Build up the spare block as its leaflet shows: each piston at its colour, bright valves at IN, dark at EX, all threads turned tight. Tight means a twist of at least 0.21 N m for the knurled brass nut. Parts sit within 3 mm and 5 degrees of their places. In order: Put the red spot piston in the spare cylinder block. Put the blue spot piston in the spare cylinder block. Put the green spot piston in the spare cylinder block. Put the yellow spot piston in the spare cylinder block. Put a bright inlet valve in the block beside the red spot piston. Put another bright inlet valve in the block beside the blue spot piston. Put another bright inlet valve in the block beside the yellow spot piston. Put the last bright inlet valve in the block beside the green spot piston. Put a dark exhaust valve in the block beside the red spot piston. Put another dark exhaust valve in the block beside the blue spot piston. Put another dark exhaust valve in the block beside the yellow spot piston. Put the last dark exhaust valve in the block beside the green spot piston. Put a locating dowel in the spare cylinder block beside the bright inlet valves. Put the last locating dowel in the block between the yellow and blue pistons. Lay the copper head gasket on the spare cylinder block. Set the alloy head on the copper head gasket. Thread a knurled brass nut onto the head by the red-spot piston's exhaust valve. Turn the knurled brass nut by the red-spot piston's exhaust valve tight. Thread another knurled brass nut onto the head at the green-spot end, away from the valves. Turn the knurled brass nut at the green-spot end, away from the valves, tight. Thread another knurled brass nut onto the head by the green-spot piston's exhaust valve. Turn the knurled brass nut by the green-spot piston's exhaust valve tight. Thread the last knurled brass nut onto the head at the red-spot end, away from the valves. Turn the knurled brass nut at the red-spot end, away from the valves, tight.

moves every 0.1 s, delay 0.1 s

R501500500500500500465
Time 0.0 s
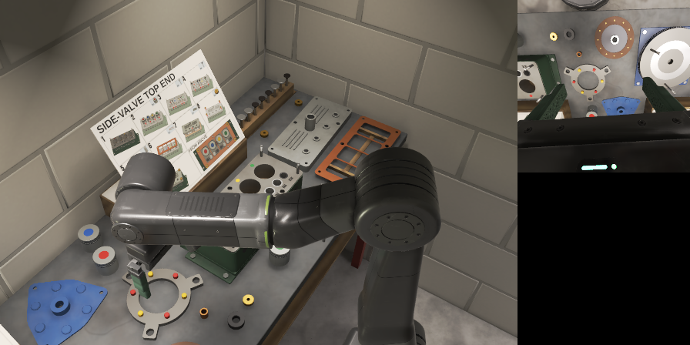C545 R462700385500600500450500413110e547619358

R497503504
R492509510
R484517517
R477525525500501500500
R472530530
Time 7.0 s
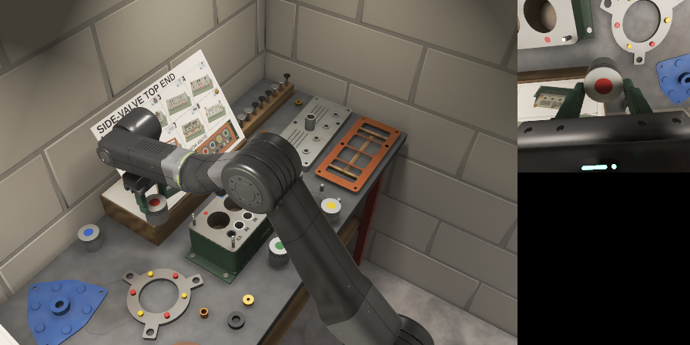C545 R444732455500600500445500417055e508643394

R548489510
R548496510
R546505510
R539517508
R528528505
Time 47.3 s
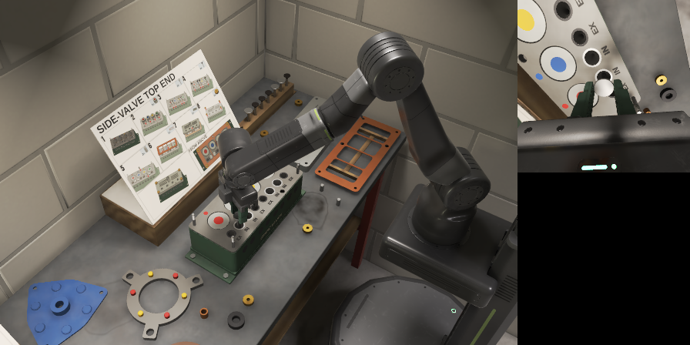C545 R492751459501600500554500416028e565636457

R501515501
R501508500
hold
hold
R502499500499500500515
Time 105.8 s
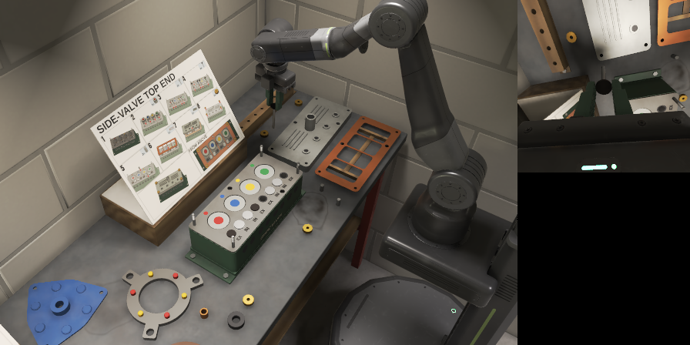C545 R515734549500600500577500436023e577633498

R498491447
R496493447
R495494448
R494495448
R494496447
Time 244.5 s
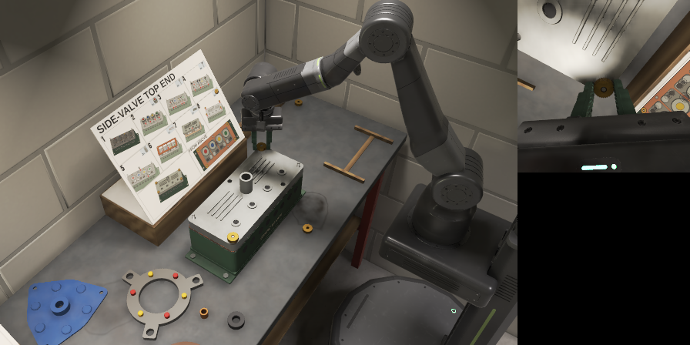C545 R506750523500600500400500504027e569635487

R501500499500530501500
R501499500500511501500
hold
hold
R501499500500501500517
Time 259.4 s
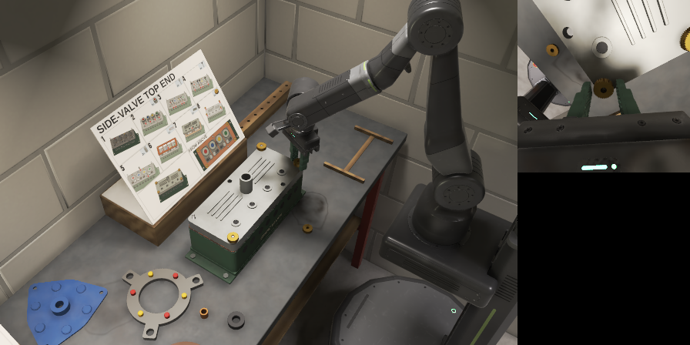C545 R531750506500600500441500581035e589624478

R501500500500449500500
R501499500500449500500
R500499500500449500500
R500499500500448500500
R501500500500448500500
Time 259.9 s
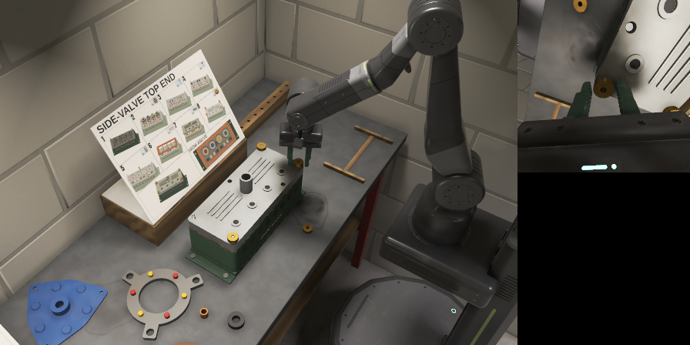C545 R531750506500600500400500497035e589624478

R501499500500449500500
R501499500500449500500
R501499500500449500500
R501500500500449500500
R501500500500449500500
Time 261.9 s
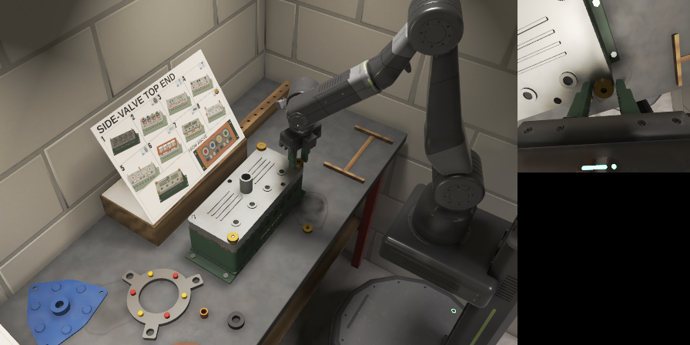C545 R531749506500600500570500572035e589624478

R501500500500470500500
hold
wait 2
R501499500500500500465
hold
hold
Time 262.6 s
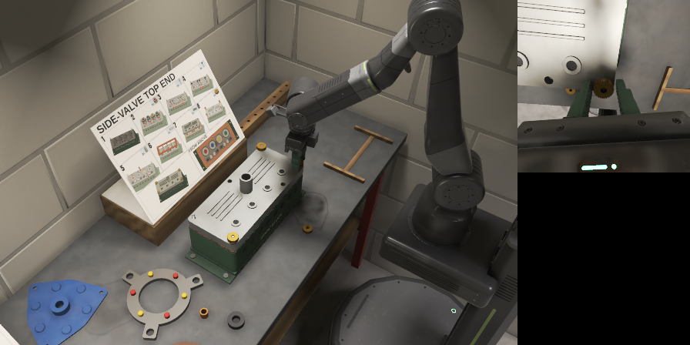C545 R531749506500600500539500592035e589624478

hold
hold
hold
R501500500500512501500
R501500500500532501500
R501500500500546500500
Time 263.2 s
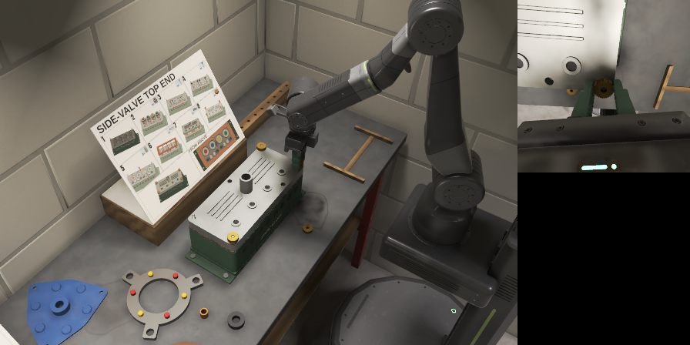C545 R531749506500600500546500589027e589624478

R501500500500551500500
R501500500500551500500
R501500500500551500500
R501500500500551500500
R501500500500551500500
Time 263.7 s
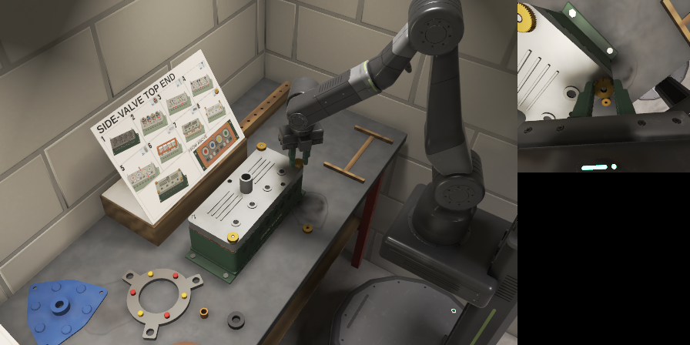C545 R531749506500600500599500516027e589624478

R501500500500552500500
R500500500500552500500
R500500500500551500500
R500500500500551500500
R500500500500551500500
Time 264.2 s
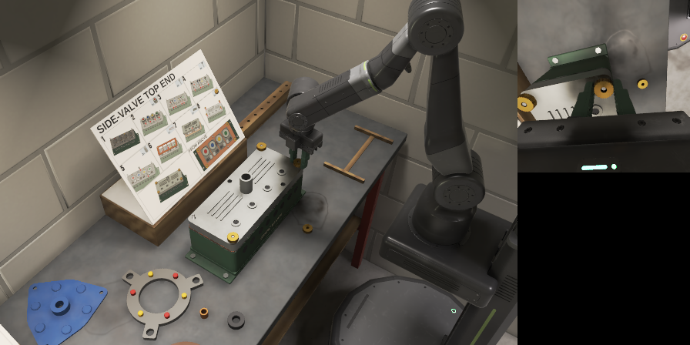C545 R531749506500600500568500427027e589624478

R500500500500551500500
R500500500500551500500
R500500500500552500500
R500500500500552500500
R500500500500551500500
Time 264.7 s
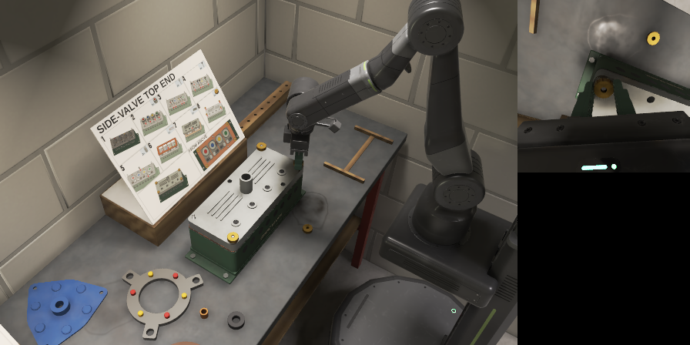C545 R532749506500600500478500402027e589624478

R500500500500551500500
R500500501500551500500
R500500501500551500500
R500500501500551500500
R500500501501552500500
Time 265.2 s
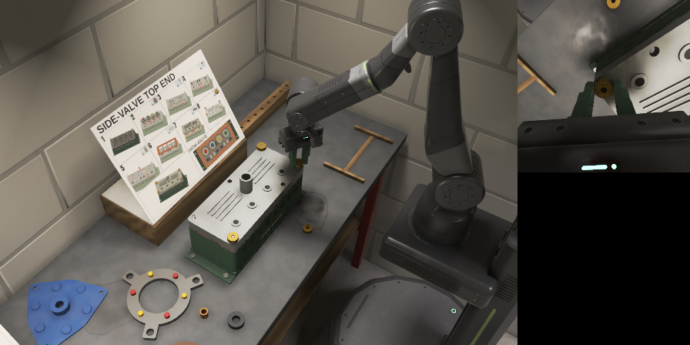C545 R531749506500600500407500464027e589624478

R500500501501552500500
R501500501500551500500
R501500501500551500500
R501500501500551500500
R501500500500551500500
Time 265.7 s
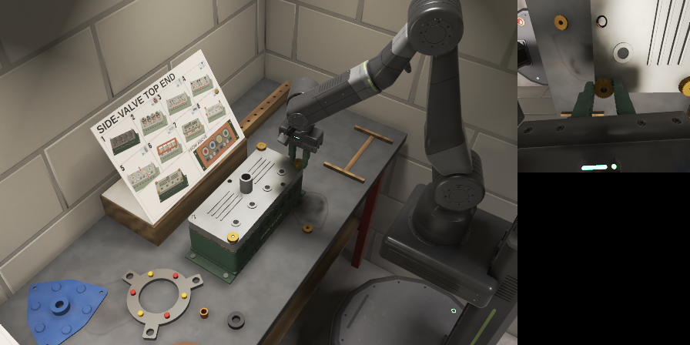C545 R531750506500600500418500557027e589624478

R501500500500551500500
R501500500500552500500
R501500500500540500500
R501500500500519500500
hold
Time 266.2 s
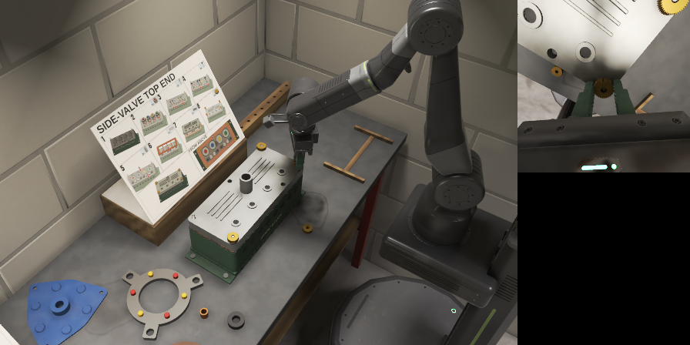C545 R531750506500600500494500600027e589624478

hold
R501500500500500500510
R501500500500500500508
hold
hold
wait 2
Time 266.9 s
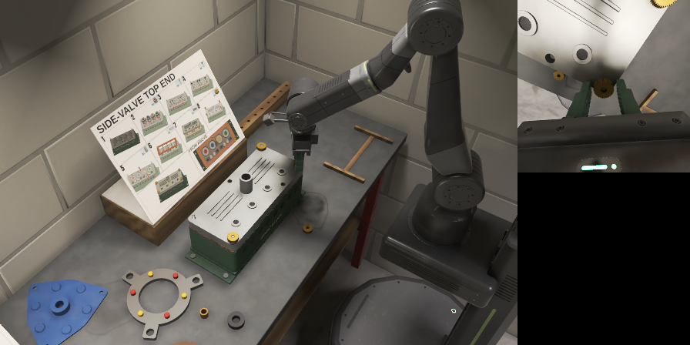C545 R531750506500600500499500600037e589624478

R501499500500496500500
R501499500500476500500
R500499500500456500500
R500500500500447500500
R501500500500445500500
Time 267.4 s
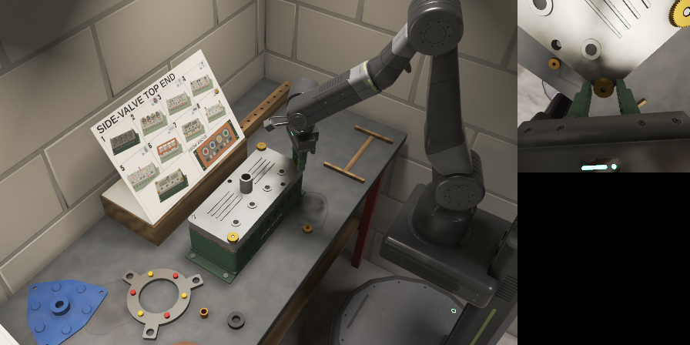C545 R531750506500600500465500594035e589624478

R501500500500445500500
R501499500500445500500
R501499500500445500500
R501499500500445500500
R501500500500446500500
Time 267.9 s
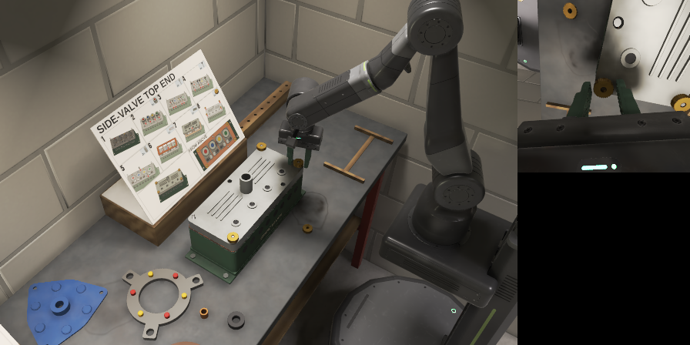C545 R531750506500600500401500516035e589624478

R501500500500446500500
R501500500500445500500
R501499500500445500500
R501499500500445500500
R500500500500445500500
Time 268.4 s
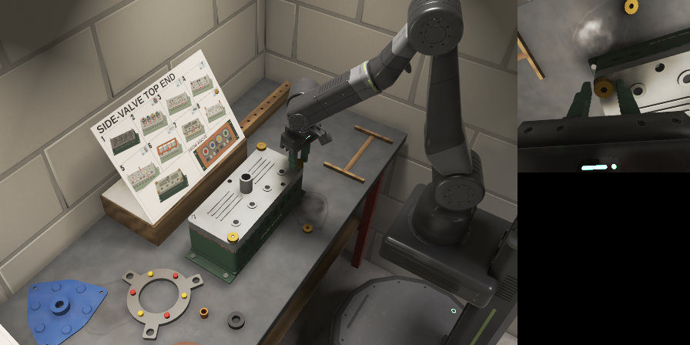C545 R531750506500600500436500423035e589624478

R500500500500445500500
R501499500500445500500
R501499500500445500500
R501500500500445500500
R501500500500445500500
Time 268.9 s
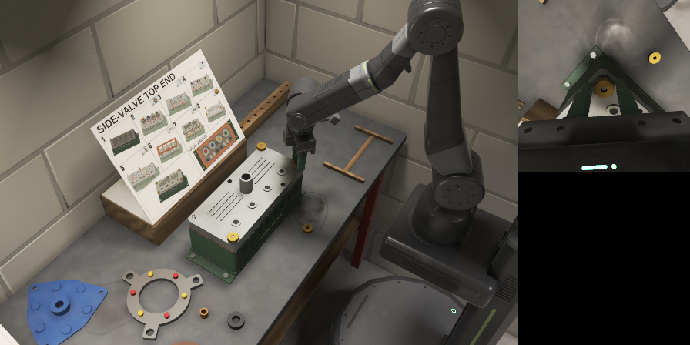C545 R531750506500600500535500406035e589624478

R501499500500445500500
R501499500500445500500
R500500500500446500500
R500500500500446500500
R501499500500445501500
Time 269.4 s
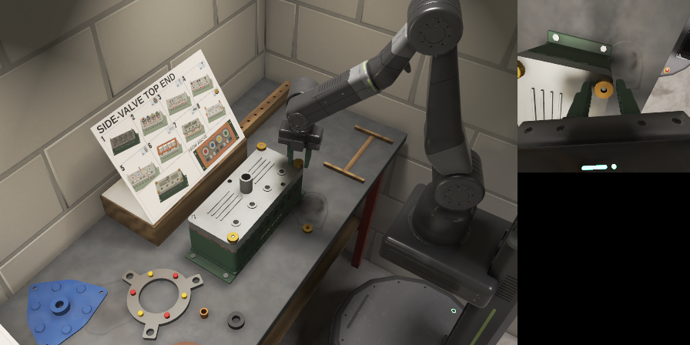C545 R531750506500600500599500483035e588624478

R501499500500445501500
R501500500500445500500
R501500500500445500500
R501499500500449500500
R501499500500468500500
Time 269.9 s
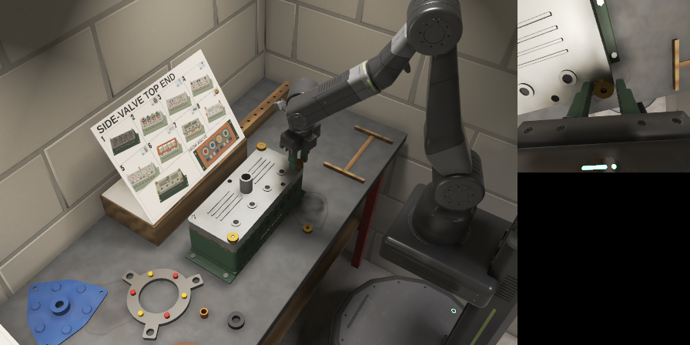C545 R531750506500600500564500577035e588624478

hold
hold
R501500500500500501500
hold
hold
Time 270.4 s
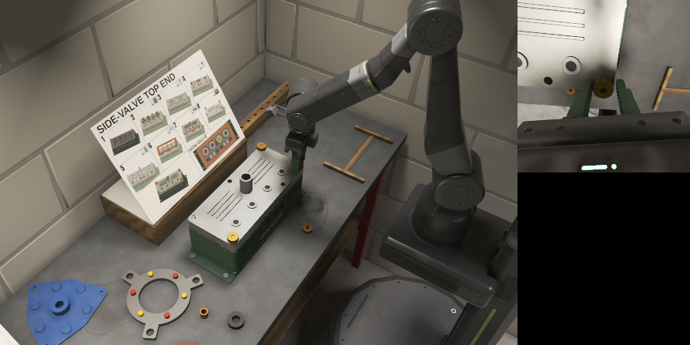C545 R531750506500600500539500592035e589624478

R501499500500500500465
hold
hold
hold
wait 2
R501500500500504500500
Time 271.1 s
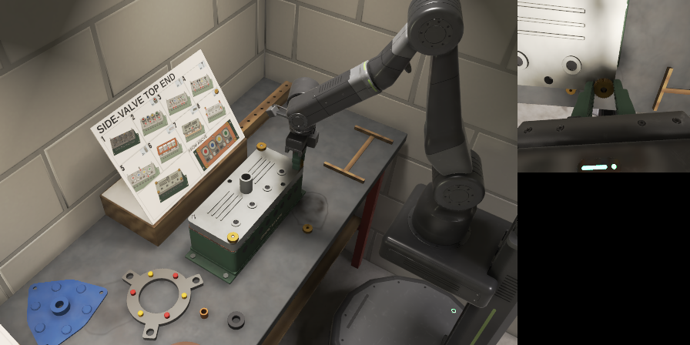C545 R531750506500600500539500592027e589624478

R501500500500524500500
R501500500500544500500
R501500500500553500500
R501500500500555500500
R501500500500555500500
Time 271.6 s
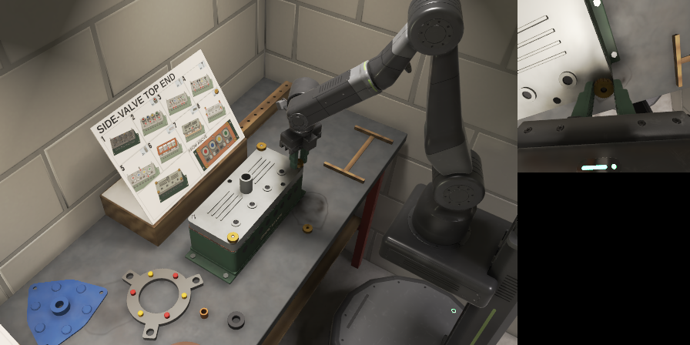C545 R531750506500600500582500557027e589624478

R501500500500555500500
R501500500500555500500
R501500500500555500500
R500500500500555500500
R500500500500555500500
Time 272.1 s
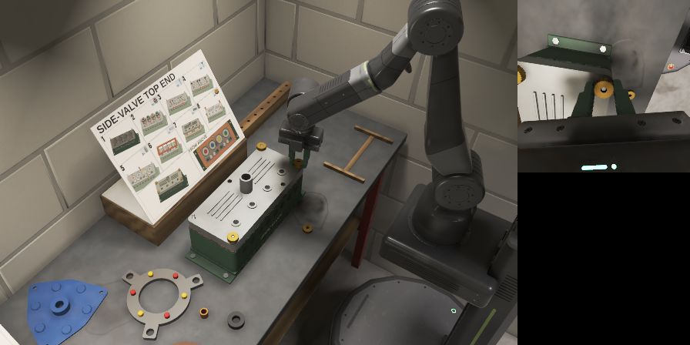C545 R531750506500600500590500457027e589624478

R500500500500555500500
R500500500500555500500
R500500500500555500500
R500500500500554500500
R500500500500555501500
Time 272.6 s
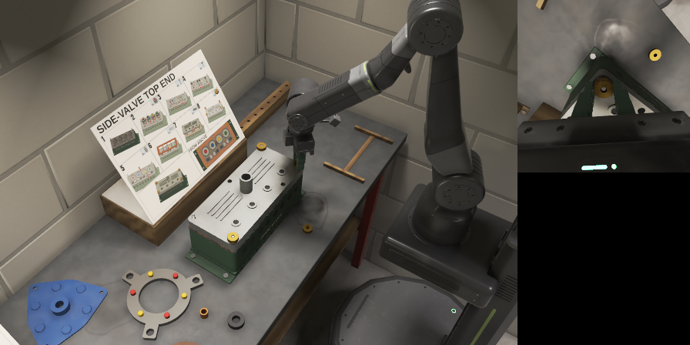C545 R531750506500600500508500400027e588624478

R500500500500555501500
R500500500500555500500
R500500500500555500500
R500500500500555501500
R500500500500555500500
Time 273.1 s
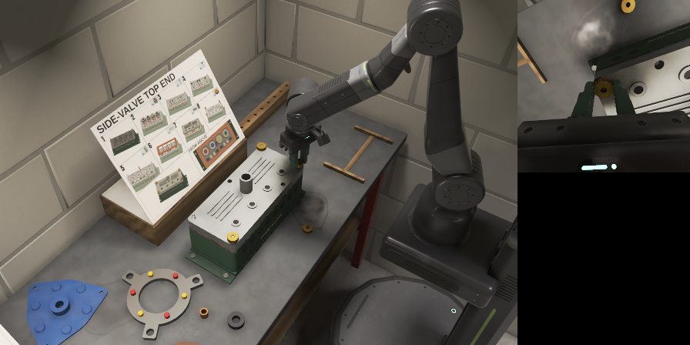C545 R531750506500600500418500443027e588624478

R500500500500555500500
R501500500500555500500
R501500500500555500500
R501500500500555500500
R501500500500555500500
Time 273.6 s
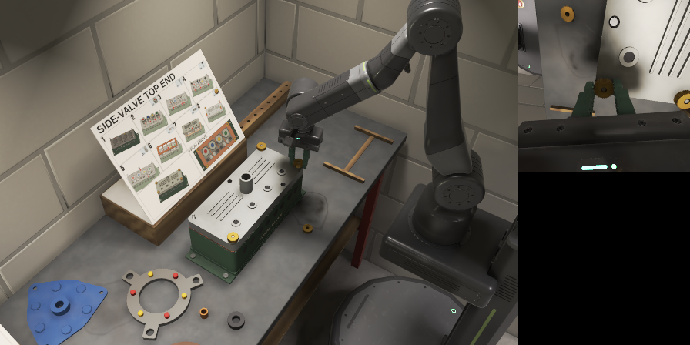C545 R531750506500600500409500542027e588624478

R501500500500555500500
R501500500500555500500
R501500500500551500500
R501500500500532500500
hold
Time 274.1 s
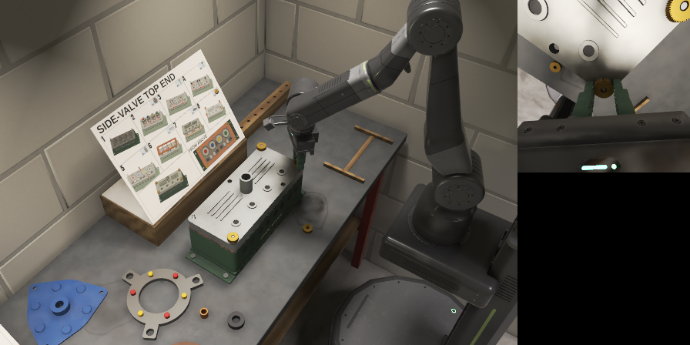C545 R531750506500600500489500599027e588624478

hold
hold
R501500500500500500510
R501500500500500500508
hold
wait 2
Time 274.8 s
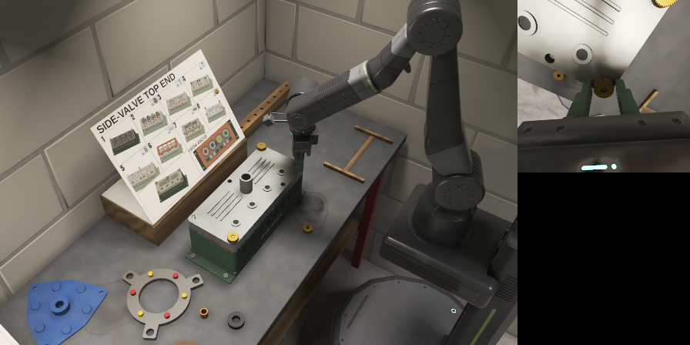C545 R531750506500600500499500600037e588624478

hold
R500499500500488500500
R500499500500465500500
R501499500500450500500
R501500500500446500500
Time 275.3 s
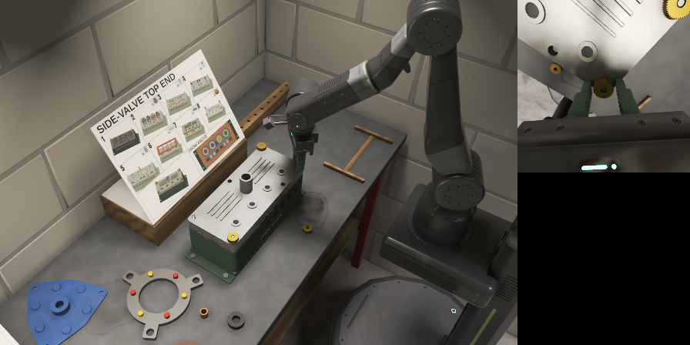C545 R531750506500600500474500597035e588624478

R501500500500445500500
R501500500500445501500
R501499500500445501500
R501499500500445500500
R501499500500445500500
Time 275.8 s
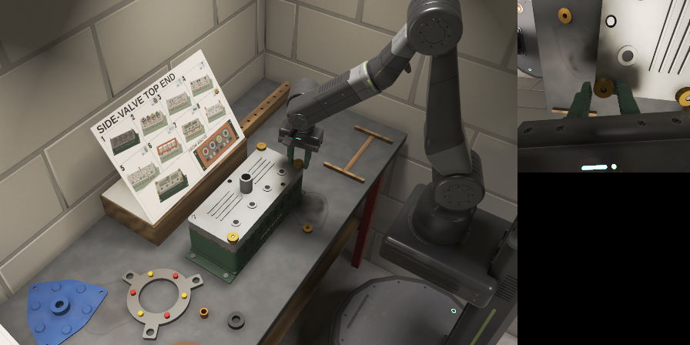C545 R531750506500600500404500527035e589624478

R501500500500445500500
R501500500500445500500
R500500500500445500500
R500499500500446500500
R501499500500446500500
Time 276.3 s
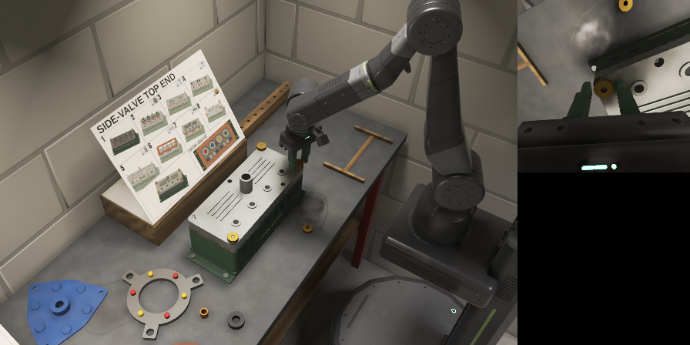C545 R531750506500600500429500430035e588624478

R501499500500445500500
R501500500500445500500
R501500500501445500500
R501500500501445500500
R501499500500445500500
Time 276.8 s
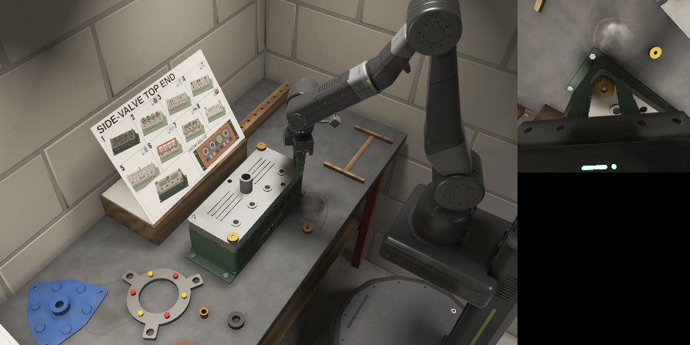C545 R531750506500600500525500403035e588624478

R501499500500445500500
R501499500500445500500
R501500499500445500500
R500500500500445500500
R500500500500445500500
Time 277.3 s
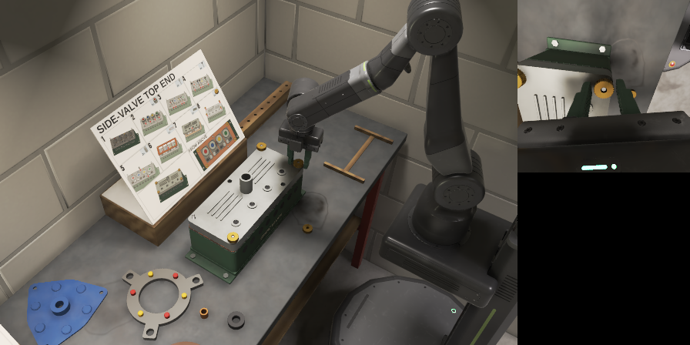C545 R531750506500600500596500473035e588624478

R501499500500445500500
R501499500500445500500
R501499500500446500500
R501500500500446500500
R501500500500457500500
